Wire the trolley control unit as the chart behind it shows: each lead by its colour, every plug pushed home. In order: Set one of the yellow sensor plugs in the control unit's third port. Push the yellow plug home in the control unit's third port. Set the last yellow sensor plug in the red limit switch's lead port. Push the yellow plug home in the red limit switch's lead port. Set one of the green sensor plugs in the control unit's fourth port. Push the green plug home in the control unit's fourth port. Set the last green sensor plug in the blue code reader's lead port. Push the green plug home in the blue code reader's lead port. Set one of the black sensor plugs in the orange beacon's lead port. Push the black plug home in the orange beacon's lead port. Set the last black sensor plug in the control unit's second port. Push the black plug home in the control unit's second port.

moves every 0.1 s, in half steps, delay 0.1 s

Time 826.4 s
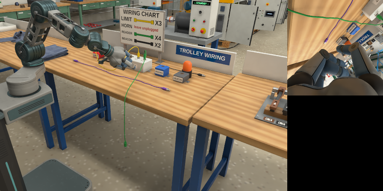C528 R482616550562563546550422538000t500522628i518500658m500482595r482500658e385543537

R470548379e534514425
R465562397500496503500e533522424
R462574415500494503500e527530424
R464594433500492500500e531540420
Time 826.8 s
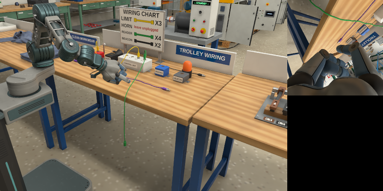C528 R476627525561564547550423540000t500522628i518500658m500482595r482500658e392545522

R467612447500490500500e527562421
R475624463500490500500e526582425
R478628474501490499500e526590428
R485632484501490499500
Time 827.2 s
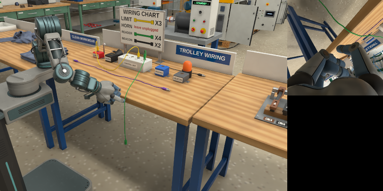C528 R469649514557563552547423543000t500522628i518500658m500482595r482500658e398558505

R490634493500490500500
R490632505500490500500
R489632509500490500500
R486632509500492500500
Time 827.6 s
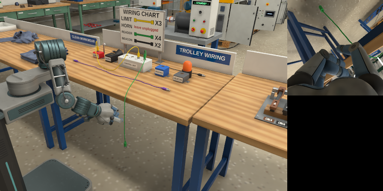C528 R466678512554562557542421545000t500522628i518500658m500482595r482500658e404580493

R485630510501492499500
R483620512501492499500
R485606513500492500500
R488580510
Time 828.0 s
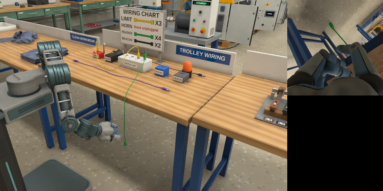C528 R463705514550560562538420547000t500522628i518500658m500482595r482500658e407605486

R493552507499498499500
R497526503
R499508501
hold
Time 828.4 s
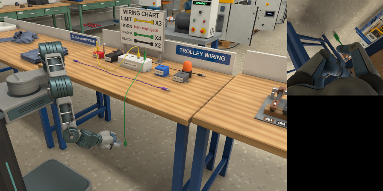C528 R461718516549560564536420548000t500522628i518500658m500482595r482500658e408617486

hold
hold
hold
R499508510500502500500
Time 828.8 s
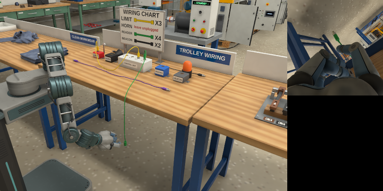C528 R461718516549560563536420548000t500522628i518500658m500482595r482500658e408617486

R498518520501506501500
R497528533501516501500
R499534540501526501500
R500536541501532501500
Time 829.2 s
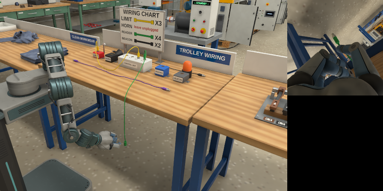C528 R461722521553560560541420544000t500522628i518500658m500482595r482500658e407619488

R503534538501534501500
R504530534503536503500
R507526531503536503500
R511524526501536501500
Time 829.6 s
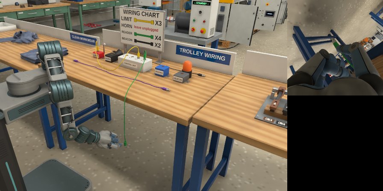C528 R462729528566560546552420531000t500522628i518500658m500482595r482500658e405625493

R515522525501534501500
R521518522501526501500
R525516520500518500500
R526512516
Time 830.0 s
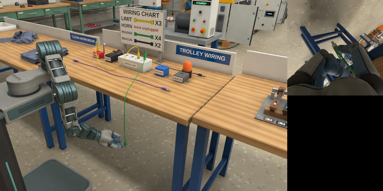C528 R466734533573560531558420518000t500522628i518500658m500482595r482500658e407630500

R524508512
R519504506
R513502504
R506500503
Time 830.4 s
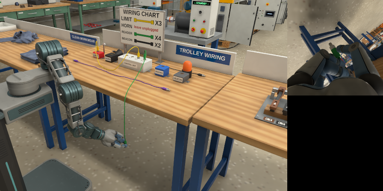C528 R471735535574560530558420517000t500522628i518500658m500482595r482500658e411632505

hold
hold
hold
hold
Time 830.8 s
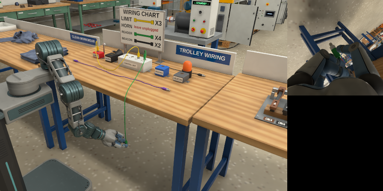C528 R471735535574560530558420517000t500522628i518500658m500482595r482500658e412632505

hold
hold
hold
hold
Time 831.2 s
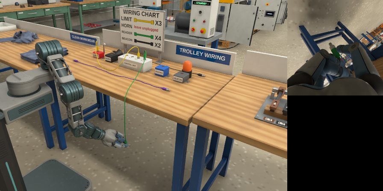C528 R471735535574560530558420517000t500522628i518500658m500482595r482500658e412632505

hold
Ri494500500r506500500
Ri479500488r521500488
Ri479500488r521500488
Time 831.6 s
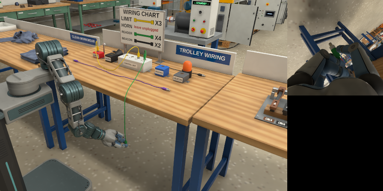C528 R471735535574560530558420517000t500522628i516500658m500482595r484500658e412632505

Ri479500488r521500488
Ri480500488r520500488
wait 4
R501482487500498500500
R503462470500494500500
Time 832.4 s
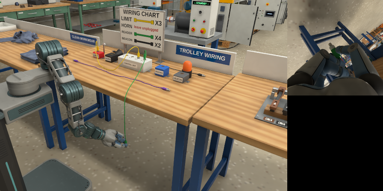C528 R471735535574560530558420517000t500522627i515500657m500482595r485500657e412632505

R505436453499490501500
R505416445499488501500
R506400443499486501500
R507392449497484500500e491390475
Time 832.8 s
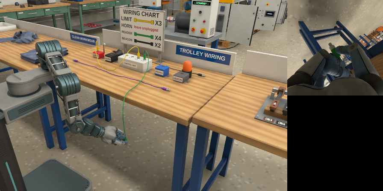C528 R472720525572561534557421522000t500522627i515500657m500482595r485500657e412618497

R508388456497484500500
R507386463497484500500
R509384467499484501500
R507382471497486503500
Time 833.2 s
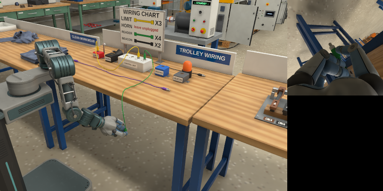C528 R473696516567562540555422530000t500522627i514500657m500482595r485500657e410595493

R508382474497486500500
R508382477497486500500
R508380483499490501500
R510380490500494500500
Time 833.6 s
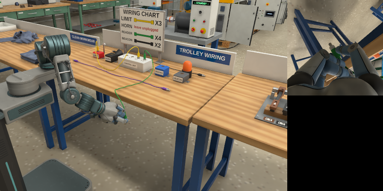C528 R475672511563564544553423537000t500522627i514500657m500482595r485500657e408573496

R511380500
R516382506
R522384518500500500500
R526388527500502500500
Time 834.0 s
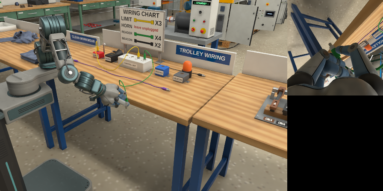C528 R477646511562565545552424538000t500522627i514500657m500482595r485500657e403555505

R533392538501504499500
R537400548
R543418562
R549438576
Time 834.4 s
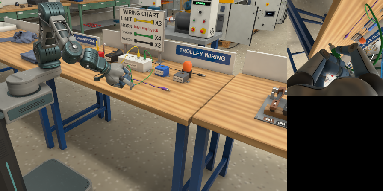C528 R484624520563564544553424537000t500522627i514500657m500482595r486500657e399543518

R551454592501500499500e499494557
R550466601
R549472606503500497500
R549478606
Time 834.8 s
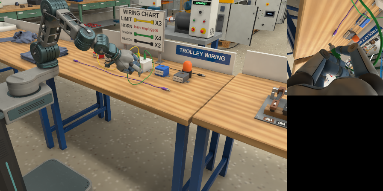C528 R495615540563564544553423536000t500522627i514500657m500482595r486500657e399540530

R548482604501500496500
R546486609
R548490607500498497500
R549494609
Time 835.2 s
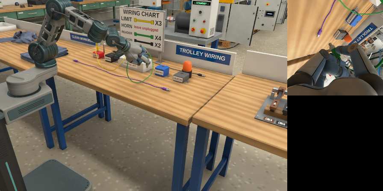C528 R505611563564562545551422536000t500522627i514500657m500482595r486500657e402540540

R548498607500498497500
R546502609500498497500
R546508609500496497500
R548512607498496496500
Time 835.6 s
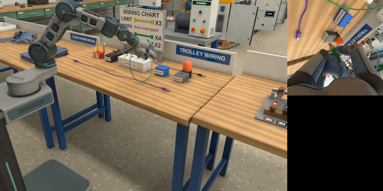C528 R515611587563562547550421537000t500522627i514500657m500482595r486500657e408544550

R546516606497496494500
R544520606496494496500
R543528600497494497500
R543536592
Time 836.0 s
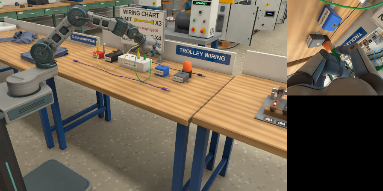C528 R525614610563561548546421540000t500522627i514500657m500482595r486500657e417551560

R534548572500498497500
R523556552
R517554526e521548519
R510544512499502499500
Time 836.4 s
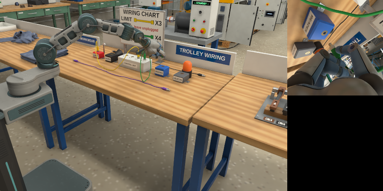C528 R531624625562561549545421541000t500522627i514500657m500482595r486500657e426562568

R504526504
R501508501
hold
hold
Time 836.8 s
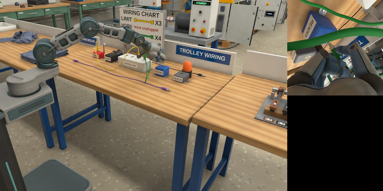C528 R532628626563561548545421541000t500522627i514500657m500482595r486500657e427567570

hold
hold
hold
hold
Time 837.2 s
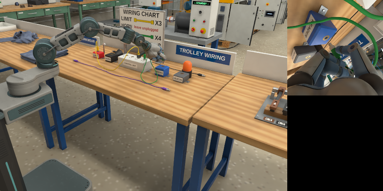C528 R532628626563561548545421541000t500522627i514500657m500482595r486500657e427567570

hold
hold
hold
R499508499501502499500
R497516500501504499500
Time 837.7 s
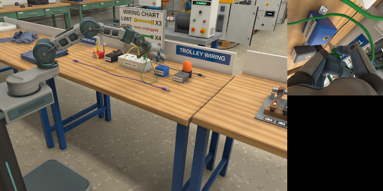C528 R532628626563561548545421541000t500522627i514500657m500482595r486500657e427567570

R496522502
R499520501499504499500
R500516497
R499512501
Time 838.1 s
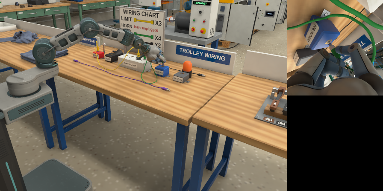C528 R532633626565560546545420540000t500522627i514500657m500482595r486500657e427568571

R500508500
R500506500
R500504500
hold
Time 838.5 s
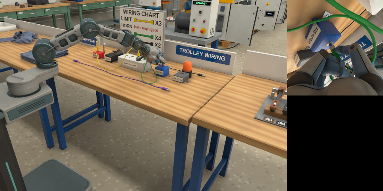C528 R532634626565560546545420540000t500522627i514500657m500482595r486500657e427569571

hold
R500506500
R500508500
R500512500
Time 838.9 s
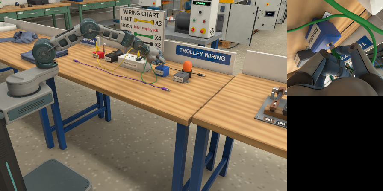C528 R532634626566560546545420540000t500522627i514500657m500482595r486500657e427569571

R500514500
R500514500
R500516500
hold
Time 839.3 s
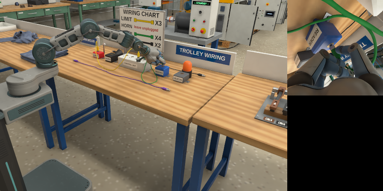C528 R532635626566559546545420540000t500522627i514500657m500482595r486500657e427569571

hold
hold
Ri509500499r490500499
hold
Ri509500499
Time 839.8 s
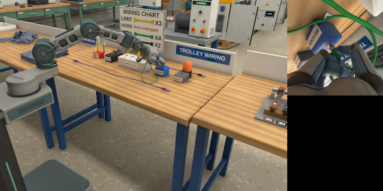C528 R532635626566559546545420540000t500522627i515500656m500482595r485500656e427570571

Rt500507493i509500501r494500501
Rt500508490i502500501r500500501
Rt500507492i499500501r502500501
Rt500506493i497500501
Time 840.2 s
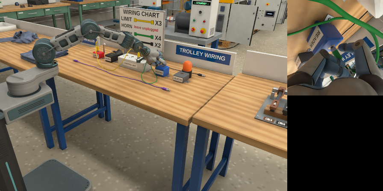C528 R532637626565560546545420540000t500522627i525500656m500482595r476500656e428570571

Ri498500501
hold
hold
R500492500504500498500
R500482500507502496500
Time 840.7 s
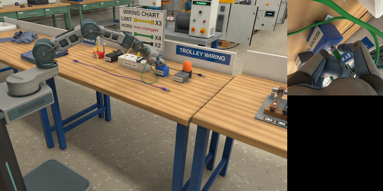C528 R532637626565560546545420540000t500522627i523500657m500482595r478500657e428570571

R500474500512504492500
R500470503517504491500
R503474500512504492500
R503482500507502496500
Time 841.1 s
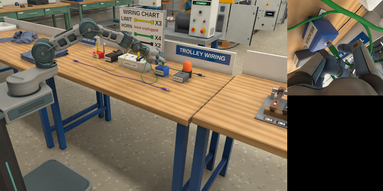C528 R532632626569553550542415532000t500522627i523500657m500482595r478500657e426568571

R500492503
hold
hold
hold
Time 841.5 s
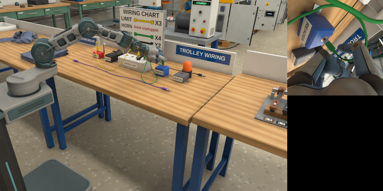C528 R532629626570550550541413529000t500522627i523500657m500482595r478500657e425567570

Ri490500500r510500500
hold
Ri490500500r510500500
Ri493500500r506500500
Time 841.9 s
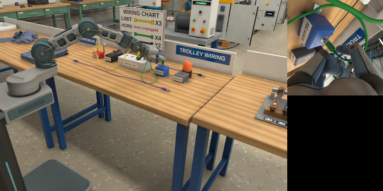C528 R532629626570550550541413529000t500522627i515500658m500482595r486500657e425567570

Ri495500500
Ri493500499r504500500
Ri491500498r506500499
Ri489500496r508500498
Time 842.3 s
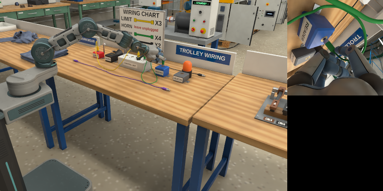C528 R532629626570550551541413529000t500522627i511500659m500482595r488500659e425567570

Ri489500494r510500496
Rr512500494
Ri493500495r512500493
hold
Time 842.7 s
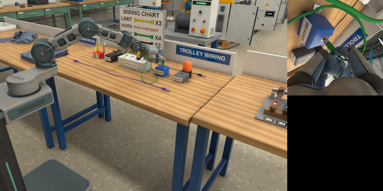C528 R532629626570550550541413529000t500522627i511500659m500482595r489500659e425567570

hold
R500504500
R497508500
R497514500
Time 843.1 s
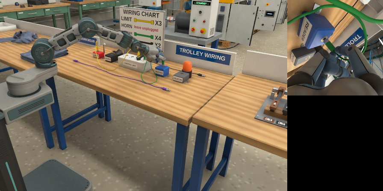C528 R532629626571550551540413529000t500522627i512500659m500482595r490500658e425567570

R500522500
R501528499
R500532497
R499536499i494500498r499500500
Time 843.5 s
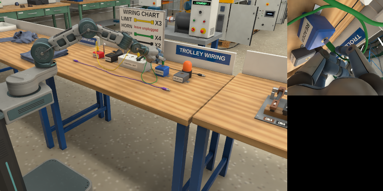C528 R532630626571548551539412528000t500522627i513500659m500482595r491500658e426568570

R497540500i491500496
R500532500i489500494r499500499
Ri487500494r501500499
R500532500497502506500i487500493r504500499
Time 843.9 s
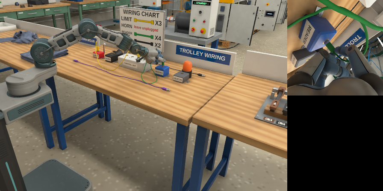C528 R532631626571548551539412528000t500522627i511500658m500482595r488500658e426569570

Ri486500493r507500499
hold
R501530499
R501522499
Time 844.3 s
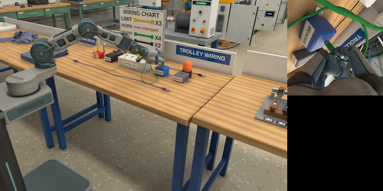C528 R532631626572547551539412527000t500522627i511500658m500482595r489500658e425569571

R503514500
R503508500
R503502500
R503498500
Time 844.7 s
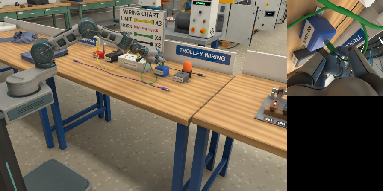C528 R532631626571549550540413528000t500522627i510500658m500482595r488500659e425568571

R503494500i499500499r503500498
Rr506500496
Ri499500498r507500495
Ri496500497r508500494
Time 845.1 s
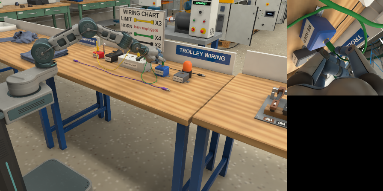C528 R532631626571550550541414529000t500522627i512500658m500482595r489500658e425568571

Ri494500496r509500494
Ri491500496r509500495
hold
R499496501
hold
R500496503
hold
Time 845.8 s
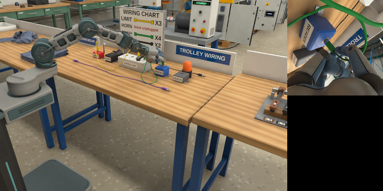C528 R532630626571550550541414529000t500522627i511500658m500482595r490500657e425568571

hold
hold
Ri508500500r490500500
Ri510500500
hold
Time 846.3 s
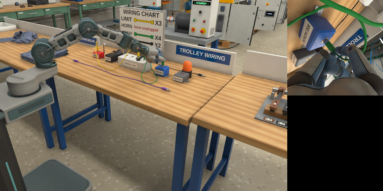C528 R532630626571550550541413529000t500522627i512500658m500482595r489500657e425568571

R499504499i504500500
Ri499500500r500500501
hold
Rr502500501
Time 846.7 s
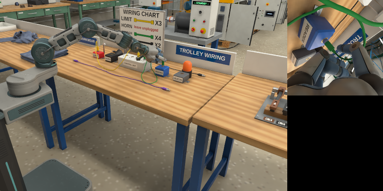C528 R532630626571550550541413529000t500522627i519500658m500482595r480500657e425567571

hold
Rr501500500
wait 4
R501502499
hold
hold
hold
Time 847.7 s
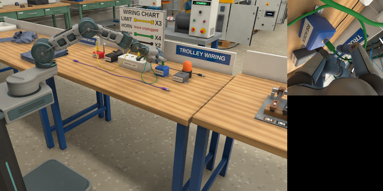C528 R532630626571550550541413529000t500522627i518500658m500482595r482500658e425568571

R481496488
R459494476
R429484467497498497500
R407476465490494496500
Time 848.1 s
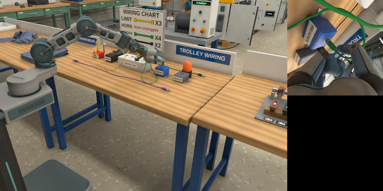C528 R528630624571550550541413528000t500522627i518500658m500482595r482500658e422564570

R394470470471484490500
R392466481453476483500
R394464494444470481500
R394462502443466482500
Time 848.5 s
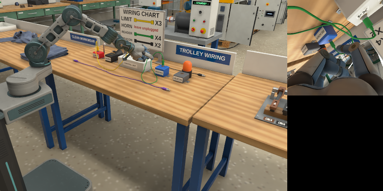C528 R507624617570553548530418548000t500522627i518500658m500482595r482500658e405550568

R396462507441464484500
R396460509441464484500
R394460514443462485500
R397460514444460486500
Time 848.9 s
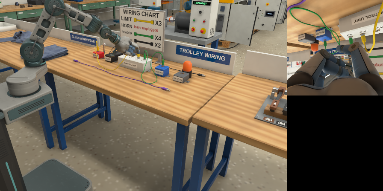C528 R484616618566562541503443582000t500522627i518500658m500482595r482500658e384539569

R403460513444458489500
R407460512444456489500
R414462510446454491500
R422464507449454491500e438492494
